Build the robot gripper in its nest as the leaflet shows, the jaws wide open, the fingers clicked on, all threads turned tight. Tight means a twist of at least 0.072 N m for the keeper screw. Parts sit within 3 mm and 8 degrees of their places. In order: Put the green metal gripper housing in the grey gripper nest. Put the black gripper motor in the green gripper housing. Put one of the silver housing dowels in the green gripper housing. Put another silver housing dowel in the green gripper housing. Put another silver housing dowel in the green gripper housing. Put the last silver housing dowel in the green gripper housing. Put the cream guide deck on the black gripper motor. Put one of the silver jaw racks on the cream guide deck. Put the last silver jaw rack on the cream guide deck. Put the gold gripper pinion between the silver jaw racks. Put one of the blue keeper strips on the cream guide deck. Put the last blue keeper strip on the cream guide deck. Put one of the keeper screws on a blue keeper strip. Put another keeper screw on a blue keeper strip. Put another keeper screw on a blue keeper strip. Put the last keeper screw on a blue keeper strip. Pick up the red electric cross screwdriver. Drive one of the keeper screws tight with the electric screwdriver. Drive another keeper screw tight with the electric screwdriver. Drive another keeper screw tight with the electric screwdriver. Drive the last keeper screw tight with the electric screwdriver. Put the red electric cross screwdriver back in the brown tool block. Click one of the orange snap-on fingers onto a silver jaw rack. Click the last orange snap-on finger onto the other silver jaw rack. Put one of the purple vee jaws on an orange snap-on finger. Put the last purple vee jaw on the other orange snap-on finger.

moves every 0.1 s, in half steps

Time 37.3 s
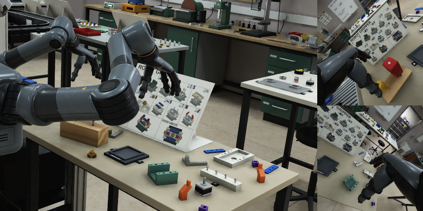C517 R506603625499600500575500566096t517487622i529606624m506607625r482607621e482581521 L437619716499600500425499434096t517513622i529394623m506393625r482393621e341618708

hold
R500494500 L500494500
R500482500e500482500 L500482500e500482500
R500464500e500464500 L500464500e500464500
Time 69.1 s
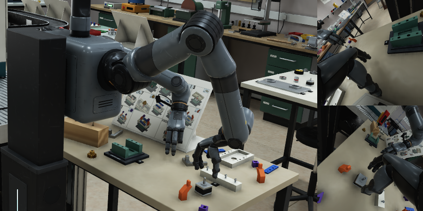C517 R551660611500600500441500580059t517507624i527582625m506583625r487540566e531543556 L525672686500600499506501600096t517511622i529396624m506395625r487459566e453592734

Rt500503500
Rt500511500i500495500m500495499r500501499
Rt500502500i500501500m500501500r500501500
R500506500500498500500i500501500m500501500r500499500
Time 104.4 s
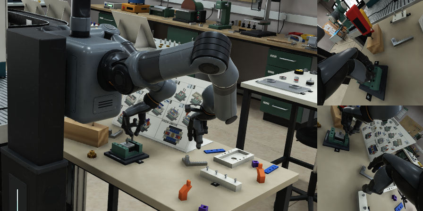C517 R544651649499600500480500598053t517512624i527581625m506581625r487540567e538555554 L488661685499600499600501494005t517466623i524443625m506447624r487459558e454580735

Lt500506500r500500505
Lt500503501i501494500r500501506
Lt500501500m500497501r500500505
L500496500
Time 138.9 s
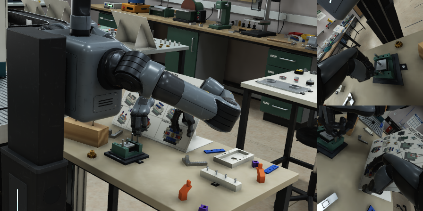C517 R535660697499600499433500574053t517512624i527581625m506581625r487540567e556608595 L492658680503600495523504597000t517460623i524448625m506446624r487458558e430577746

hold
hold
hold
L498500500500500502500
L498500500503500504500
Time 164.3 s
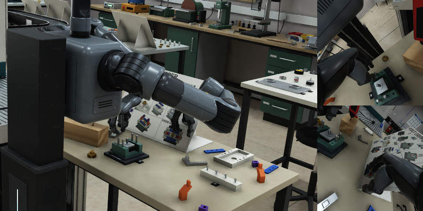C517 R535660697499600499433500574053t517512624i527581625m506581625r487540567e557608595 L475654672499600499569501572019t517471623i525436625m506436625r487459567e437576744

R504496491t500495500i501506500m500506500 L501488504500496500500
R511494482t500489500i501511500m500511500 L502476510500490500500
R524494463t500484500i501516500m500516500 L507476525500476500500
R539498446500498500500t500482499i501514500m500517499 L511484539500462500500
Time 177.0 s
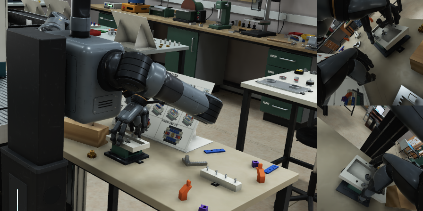C517 R484664675499600498431498427096t516489623i529605624m506605625r487540564e548614628 L488670715499600499434500575019t517471623i525436625m506436625r487459567e401574749

hold
Rr500500502
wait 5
R500496500
R500488498
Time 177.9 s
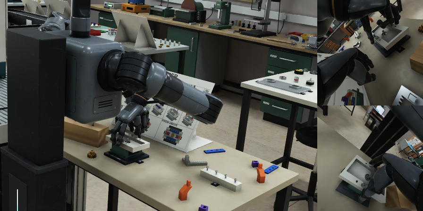C517 R484664675499600498431498427096t516489622i529605624m506605625r487540567e548614628 L488670715499600499434500575019t517471623i525436625m506436625r487459567e401574749

R500480498
R500474500
R500470502
R500468500
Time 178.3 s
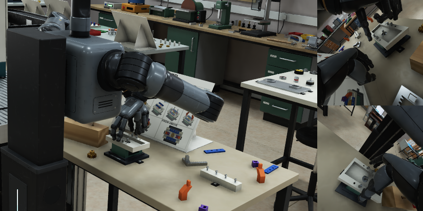C517 R484660675499600498431498427096t516489622i529605624m506605625r487540567e549612628 L488670715499600499434500575019t517471623i525436625m506436625r487459567e401574749

R500476500
R500488500
hold
hold
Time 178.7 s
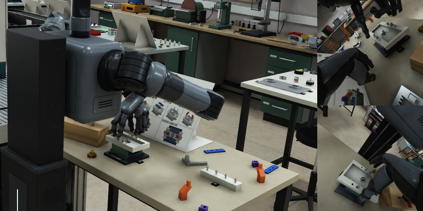C517 R484656675499600498431498427096t516489622i529605624m506605625r487540567e549611629 L488670715499600499434500575019t517471623i525436625m506436625r487459567e401574749

hold
Rm500499500
Rm500485500
Rt501499500m500460488
Rt501498500m500445465
Rm500456453
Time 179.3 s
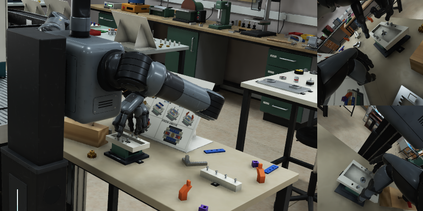C517 R484656675499600498431498427086t517488622i529605624m506577620r487540567e549611629 L488670715499600499434500575019t517471623i525436625m506436625r487459567e401574749

Rm500478463
Rt500499500
Rm500499494
hold
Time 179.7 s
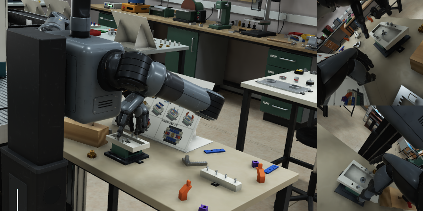C517 R484656675499600498431498427071t517487622i529605624m506544576r487540567e549611629 L488670715499600499434500575019t517471623i525436625m506436625r487459567e401574749

hold
Re505484505
Re514456512
Re517434517
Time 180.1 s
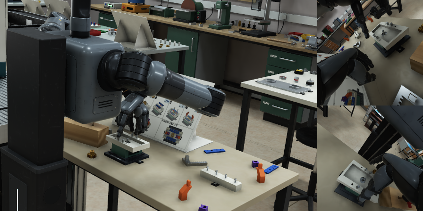C517 R484656675500600498432498427071t517487622i529605624m506544575r487540567e551606630 L488670715499600499434500575019t517471623i525436625m506436625r487459567e401574749

R500500500e515428518
Re510426521
R500498500500500500500e506424521
Re500424522
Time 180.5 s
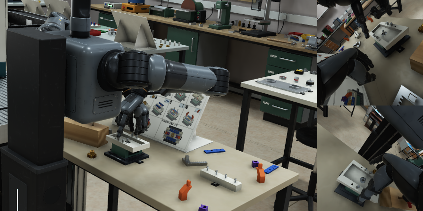C517 R484656675500600498432498427071t517487622i529605624m506544575r487540567e553590634 L488670715499600499434500575019t517471623i525436625m506436625r487459567e401575749

Re496428521
R500500500e496450511
Re497476507
R500500500
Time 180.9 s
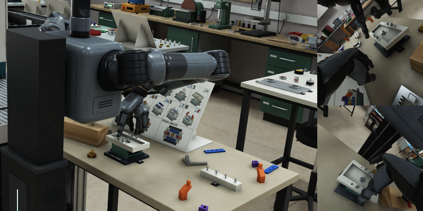C517 R484656675500600498431498427071t517487622i529605624m506544575r487540567e552579637 L488670715499600499434500575019t517471623i525436625m506436625r487459567e401574749

hold
hold
R510496498500496500500t500501500i500495501
R524494498500492500500t500507502i499489501
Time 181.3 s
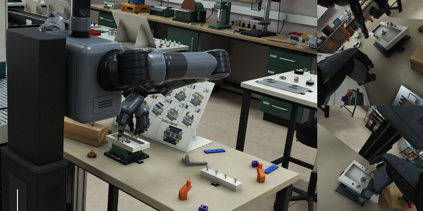C517 R485655675500600498433498426069t517488622i529602625m506544575r487540567e553579637 L488670715499600499434500575019t517471623i525436625m506436625r487459567e401574749

R550498495502482500500t500511502i499485501
R574504491502474500500t500514501i499488500
R589508488500468500500t500513500i499489500
R599514488500464500500t499510500i499489500
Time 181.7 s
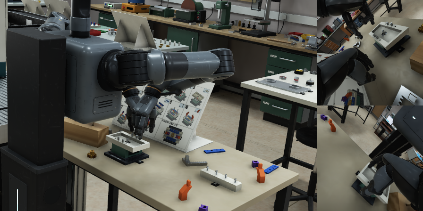C517 R501656673499600499449499414045t517504624i527586625m506544575r487540567e555577632 L488670715499600499434500575019t517471623i525436625m506436625r487459567e401574749

R603516487500462500500t499511500i499488500
R603518487500462498500t500513500i499488500
R603520487500464498500i499488500
R601520488500464500500t500509500i499495500
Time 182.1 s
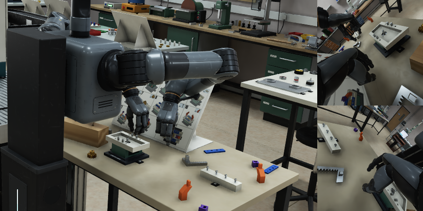C517 R524660671499600499474499403025t517516624i526571625m506544575r487540567e557576627 L488670715499600499434500575019t517471623i525436625m506436625r487459567e401574749

R594520489500466500500t500507500i500495500
R582520491502470498500t499500500i500498500
R556520494500480498500t500503499i499491498m500500499r500500499
R532516496500488498500t500501500i500499500m500500501r500501500
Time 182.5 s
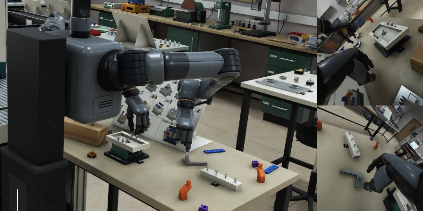C517 R539665669499600499493499400018t517520623i525565624m506544574r487540566e558575623 L488670715499600499434500575019t517471623i525436625m506436625r487459567e401574749

R514510497t501504499i500497499m500499500r500501500
Rt501513498i499491498m500500498r500500498
Rt500503500i500502500m500500499r500499500
Rt500506499i500497499r500499499
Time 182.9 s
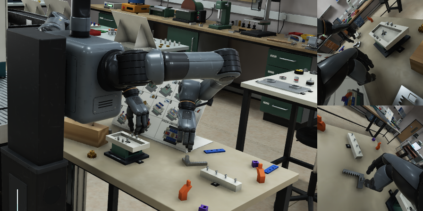C517 R540665669499600499494499400007t518529622i525560623m506544573r487540565e558576623 L488670715499600499434500575019t517471623i525436625m506436625r487459567e401574749

Rt499496501i501508501m500500502r500500501
R498508500i500505501m500500501r500500501
R498518500
R498530500
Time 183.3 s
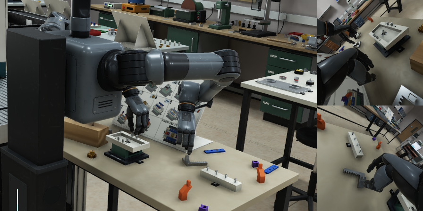C517 R539668669499600499494499400015t517525623i525568625m506544575r487540567e558577624 L488670715499600499434500575019t517471623i525436625m506436625r487459567e401574749

R498538500
R500532500
R500518500
R500510500
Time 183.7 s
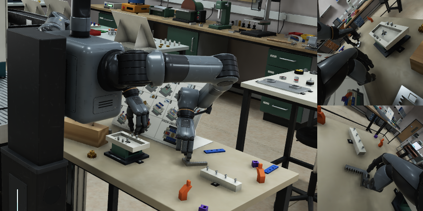C517 R539673669499600499494499400015t517525623i525568625m506544575r487540567e558580625 L488670715499600499434500575019t517471623i525436625m506436625r487459567e401574749

R500506500
hold
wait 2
Rt500505500i499495500
hold
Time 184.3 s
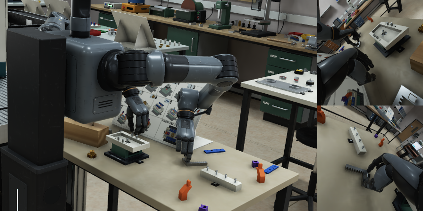C517 R539674669499600499494499400014t517525623i525568625m506544575r487540567e558581626 L488670715499600499434500575019t517471623i525436625m506436625r487459567e401574749

Rt500505500
Rt500504500i499495500
Rt500503500i499495500
Rt500503500i499495500
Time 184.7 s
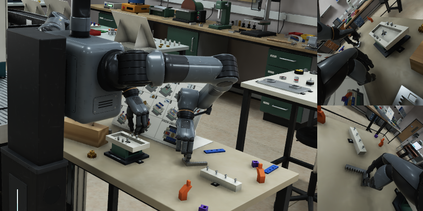C517 R539674669499600500494499400005t517531623i525561625m506544575r487540567e558581626 L488670715499600499434500575019t517471623i525436625m506436625r487459567e401574749

Rt500504500i499495500
Rt500504500i500499500
Rt500504500
Rt501503499i500495498
Rt501508497i499488496m500500497r500500498
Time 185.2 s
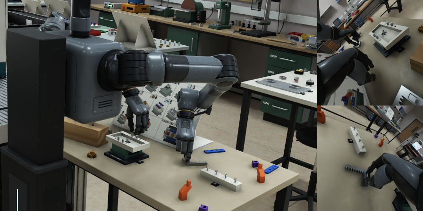C517 R539674669499600500494500400001t517534624i525559625m506544575r487540567e558581626 L488670715499600499434500575019t517471623i525436625m506436625r487459567e401574749

Rt502513495i499483493r500500497
R500498500t502514495i499484493m500500497
R500494500t502515495i499485494m500500497r500500497
R500488500m500500497r500500497
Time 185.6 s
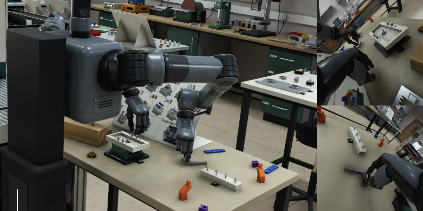C517 R539674669499600499494499400000t516535623i524556624m506544571r487540564e558581626 L488670715499600499434500575019t517471623i525436625m506436625r487459567e401574749

R500482500m500500497
R500484500t504514496m500500497r500500497
hold
R498496498m500500497r500500497
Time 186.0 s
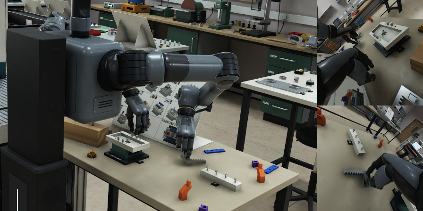C517 R539671669499600500494500400000t515535623i524556625m506544567r487540560e558579625 L488670715499600499434500575019t517471623i525436625m506436625r487459567e401574749

hold
R500498500m500500497r500501498
R498494500
R494482501500502500500
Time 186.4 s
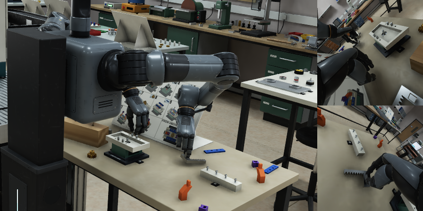C517 R539671669499600499494499400000t515535623i524556625m506544564r487541558e558579625 L488670715499600499434500575019t517471623i525436625m506436625r487459567e401574749

R480466504500510498500t505514495m500501499r500501499
R459452509499520496500e498478502
R434446516501530496500e494478513 Le500494500
R416446521499536496500
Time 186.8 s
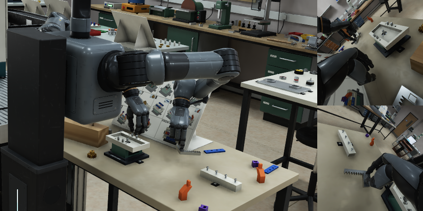C517 R531662671502600500480500402000t515535623i524556625m506545563r487542557e558575626 L488670715499600499434500575019t517471623i525436625m506436625r487459567e402574748

R407452525499542494500
R401458524499544494500
R401460524499544494500
R399462527497546496500
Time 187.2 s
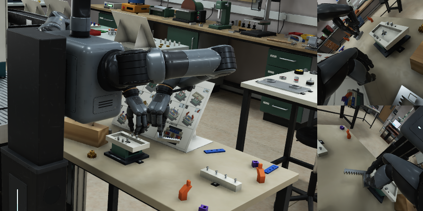C517 R511652676506600498451501413000t515535623i524556625m506545563r487542557e555574631 L488670715499600499434500575019t517471623i525436625m506436625r487459567e402574749

R399466527497546496500
R397468527497546496500
R397474527497546496500
R395480527495548497500
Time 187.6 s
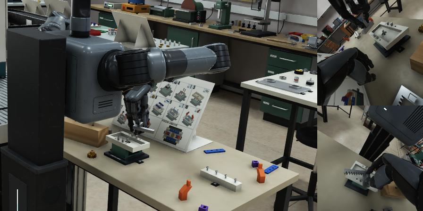C517 R489646682509599492425502434000t515535623i524556625m506545563r487542557e551574639 L488670715499600499434500575019t517471623i525436625m506436625r487459567e402574749

R409498523495542497500e476502537
R430524519498532498500t506514495i499484493r500501500e481510530
R457540512500520500500
R485540505
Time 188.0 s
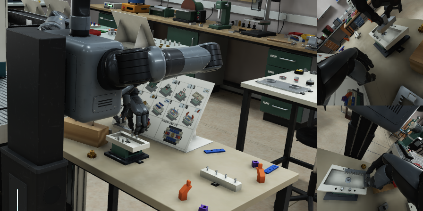C517 R473649685509599487411502454000t516535623i524556625m506545563r486543557e546576646 L488670715499600499434500575019t517471623i525436625m506436625r487459567e402573749

R498534500
R500524500
R500516500
hold
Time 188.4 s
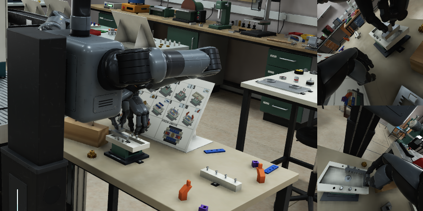C517 R473655685508599488411502455000t517535623i524556625m506545563r486543557e546579647 L488670715499600499434500575019t517471623i525436625m506436625r487459567e402573749

hold
R500498500500502500500
hold
R500498498500500500500
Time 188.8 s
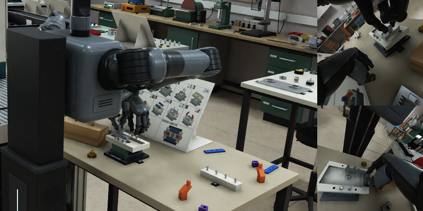C517 R473655686508599488410502456000t517535623i524556625m506545563r486543557e546580647 L488670715499600499434500575019t517471623i525436625m506436625r487459567e402573749

R500500500
R498504500498500498500
R498508500
R498508500
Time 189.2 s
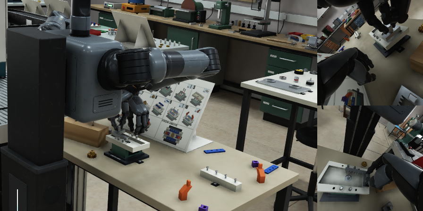C517 R473656685509599487410502455000t517535623i524556625m506545563r486543557e545580647 L488670715499600499434500575019t517471623i525436625m506436625r487459567e402573749

R498506498
R495504495498502500500
R495502495
R497504496498500502500
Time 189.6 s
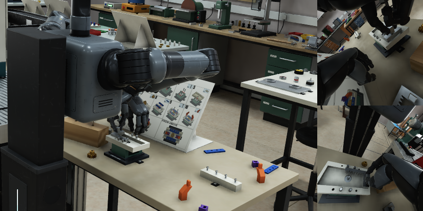C517 R472657685508599486410501456000t517535623i524556625m506545563r486543557e545581648 L488670715499600499434500575019t517471623i525436625m506436625r487459567e402573749

R500506498
hold
hold
Rt504514496
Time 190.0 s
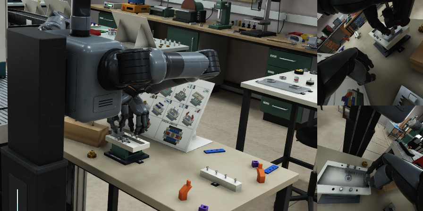C517 R472658685507599486410500456000t517535623i524556625m506545563r486543557e545582647 L488670715499600499434500575019t517471623i525436625m506436625r487459567e402573749

hold
R500500500498500500500
R500504502494502503500
R502506502492502503500
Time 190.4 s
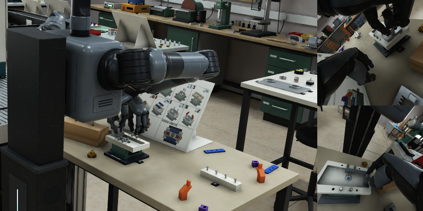C517 R472659685506598484410499456000t517534623i524556625m506545563r486543557e545583648 L488670715499600499434500575019t517471623i525436625m506436625r487459567e402573749

R502506502492502503500
R502506502494502503500
R500504502
R498502502498500500500
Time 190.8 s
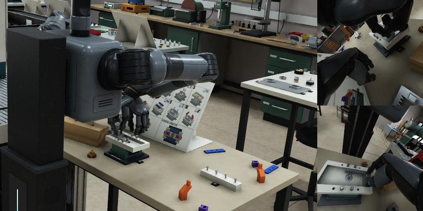C517 R473660685504598480410495458000t517535623i524556625m506545563r486543557e544585648 L488670715499600499434500575019t517471623i525436625m506436625r487459567e402573749

R497500505
R495500505
hold
hold
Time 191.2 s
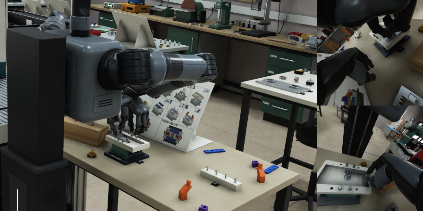C517 R472660686504598479410495457000t517535623i524556625m506545563r486543557e544585649 L488670715499600499434500575019t517471623i525436625m506436625r487459567e402573749

hold
hold
Rt501507498i499492497
Rt500501500i500499500
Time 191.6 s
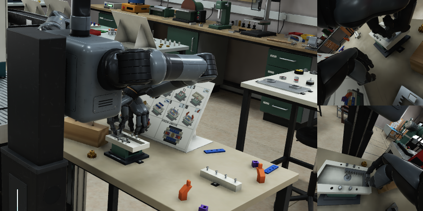C517 R472660686504598479410495457000t517534623i524557625m506545563r486543557e544585649 L488670715499600499434500575019t517471623i525436625m506436625r487459567e402573749

Rt500499500i500501500
Rt500498500i500501500
Rt500498500i500502500
Rt500497500i500502500
Rt501493500i501508500m500499504r500499504
Rt501495500m500500506r500498506
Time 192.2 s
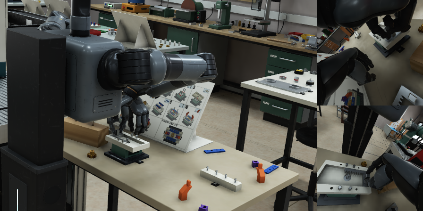C517 R472660686504598479410495457007t516530623i525561625m506545564r486542557e544585649 L488670715499600499434500575019t517471623i525436625m506436625r487459567e402573749

Rm500500506r500498507
Rt500499500i500502500m500500506r500499505
Rm500500505r500499504
Rm500499504
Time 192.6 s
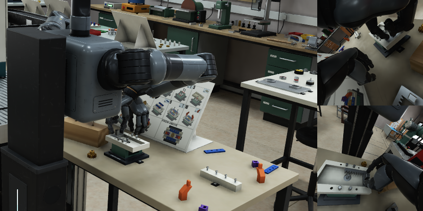C517 R472660686504598479410495457012t517527623i525566625m506544572r487540565e544585649 L488670715499600499434500575019t517471623i525436625m506436625r487459567e402573749

R500496500m500500503r500500502
R500488500
R500480500
R500472498
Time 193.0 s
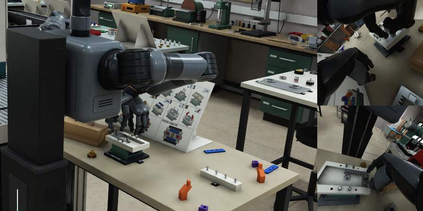C517 R472658686504598479410495457013t517526623i525566625m506544575r487540567e544584649 L488670715499600499434500575019t517471623i525436625m506436625r487459567e402573749

R500468498
R500468500
R500476500
R500488500
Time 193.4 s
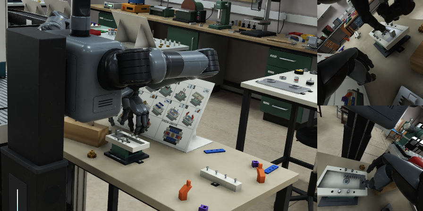C517 R472652686504598479410495457013t517526623i525566625m506544575r487540567e545581648 L488670715499600499434500575019t517471623i525436625m506436625r487459567e402573749

hold
hold
hold
hold
R507496507502504502500t500498500i500502500 L495490505500496500500
